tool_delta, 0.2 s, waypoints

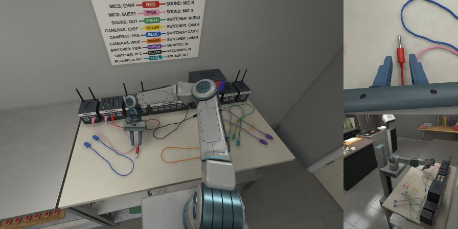R -186 685 422, 0 82 -57, -100 0 0, 28. Base. Camera 737, 0 74 67, 100 0 0

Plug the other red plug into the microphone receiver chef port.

R496500527501500499500 B500500500
